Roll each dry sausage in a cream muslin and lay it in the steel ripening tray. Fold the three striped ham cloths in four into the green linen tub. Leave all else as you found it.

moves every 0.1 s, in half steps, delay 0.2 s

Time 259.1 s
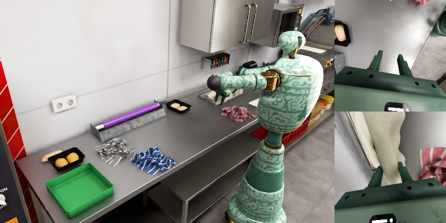C529 R647746798466586537558550436043e737691787 L604731705488598513566518427042e579661634

R485512554504500503500
R481512551
R480514549504500503496
R478518548504500503496
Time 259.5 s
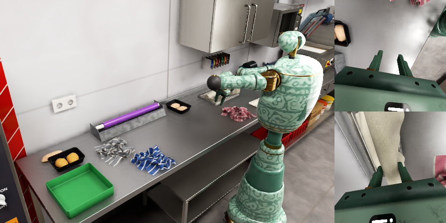C529 R645748808466586538557551436041e735691787 L604731705488598513566518427042e579661634

R476520546504500503496
R480514537504500503496
R490506516502500502496
R498500502500500500496
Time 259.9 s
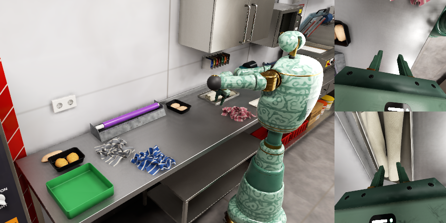C529 R639752820464584540556554437032e729692785 L604731705488598513566518427042e579661634

R501500496500500500496
R500500498500500500496
R502500498500502500496
R500498500500502500496
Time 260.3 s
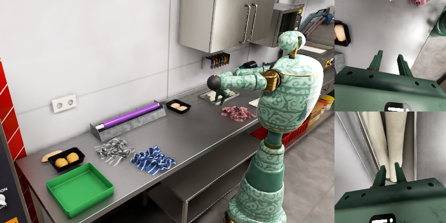C529 R639753821464584540556554438024e728692785 L604731705488598513566518427042e579661634

R500498498500500500496
R500498498500498500496
R502500500500500500496
R500500500500500500496
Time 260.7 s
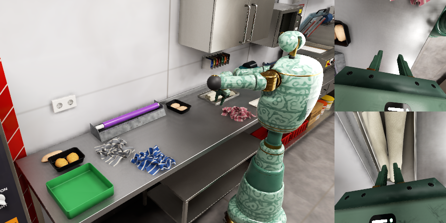C529 R639753820464584540556554437016e728692785 L604731705488598513566518427042e579661634

R500500500500500500497
R502498500500500500497
R502498500
R500498498500500500497
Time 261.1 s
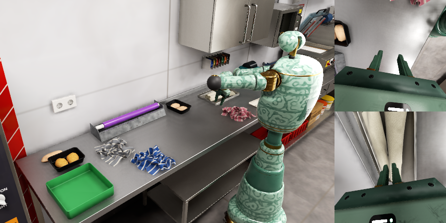C529 R639753821464584540556554437010e728692785 L604731705488598513566518427042e579661634

R500500498
hold
hold
R500498500 L500504500
R500496500e503506505 L500512500e500518498
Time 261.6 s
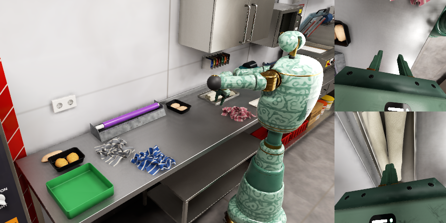C529 R639753821464584540556554437000e728692785 L604731705488598513566518427042e579661634

Re505512507 L502520498e498530498
Re506518509 L502526498e498538498
Re506518509 L500528500e498538498
Re506520511 L500532500e498542500
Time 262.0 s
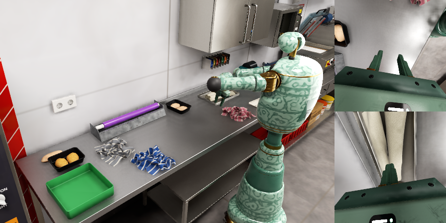C529 R639753820464584540556554437000e728694785 L604734705488598513566517427042e579665634

Re506522511 L500538498e498546500
Re505526513 L500542498e498548500
Re505526513 L500542500e498550500
Re503526513 L500540500e498550502
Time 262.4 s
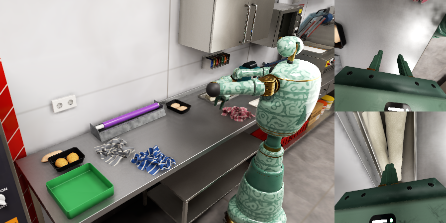C529 R639753821464584540556554437000e729698788 L604741705488598513566518427042e579673634

Re503526513 L500540500e498550502
Re501526513 L500540498e496548501
Re502522511 L500536498e498544502
R502500500e500520508 L502534498e498540502
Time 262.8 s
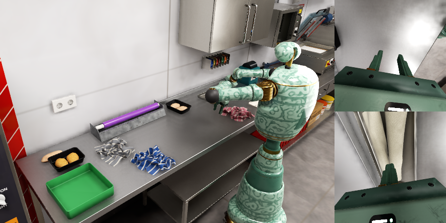C529 R639753821464584540556554437000e730703790 L604750705488598513566518427042e578684634

Re500516508 L502528500e498534502
Re499514506 L500520500e498526502
R500502500 L500512500e498520498
L500508498
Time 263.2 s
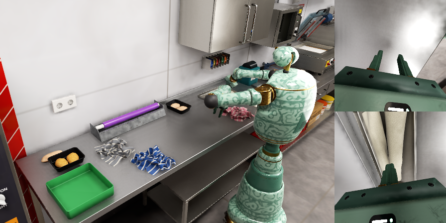C529 R639753821464584540556554437000e730708792 L604757705488598513566518427042e578692634

R500500500
hold
L502500500
hold
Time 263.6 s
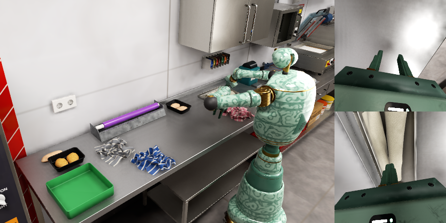C529 R639753821464584540556554437000e730709793 L604759705488598513566518427042e578695633

R500500498500500500509
R498500498498502498500
R497502495495504495509
R493504494489508494500
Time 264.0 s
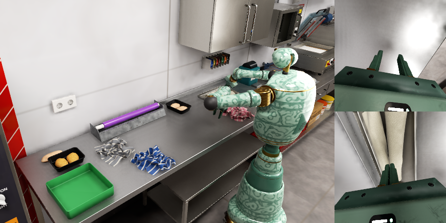C529 R639753821464584540556554437002e730709793 L604759705488598513566518427042e578695634

R493506496488510491511
R493506496488510491500
R493508496488508489511
R493510496488508489500
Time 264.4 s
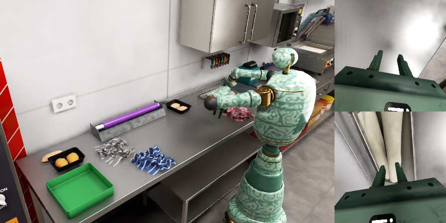C529 R638753820469587537555549432028e726708792 L604759705488598513566518427042e578695634

R495512497486510489510
R496514499486510491500
R496514501488510491507
R496516501488510491500
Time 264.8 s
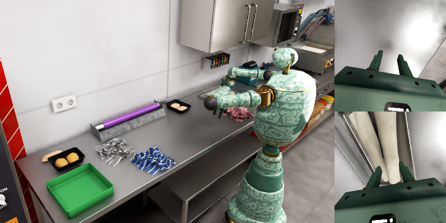C529 R636756819479593529553536424049e718707790 L604759705488598513566518427042e578695634

R495516503489508492500
R497518504493506494500
R499522504495502495500
R499518504
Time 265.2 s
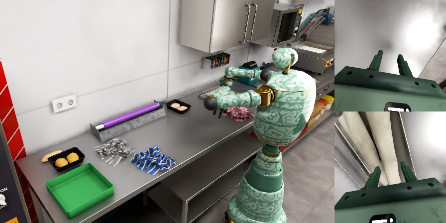C529 R635759820486597521550525417056e711706787 L604759705488598513566518427042e578695634

R500508502
hold
hold
R500500500500500500503
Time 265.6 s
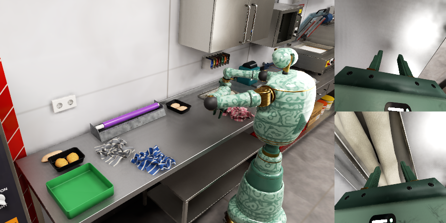C529 R634763821489598519550522416056e708707785 L604759705488598513566518427042e578695634

R497508504
R496516507502500502500
R496522507
R499522506
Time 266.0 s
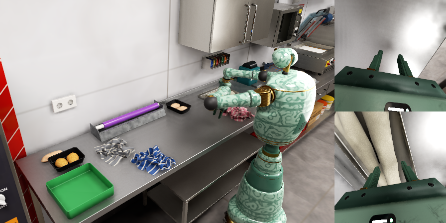C529 R634763821489598519550522416059e708707785 L604759705488598513566518427042e578695634

R497522504
R497520504
R498518502
R500514502
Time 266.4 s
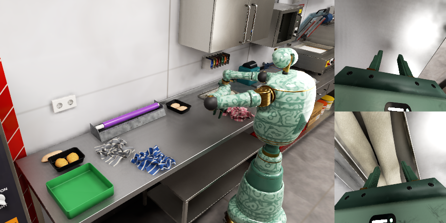C529 R633768822488597520550523416059e706709784 L604759705488598513566518427042e578695634

hold
hold
hold
R500500500500500500496
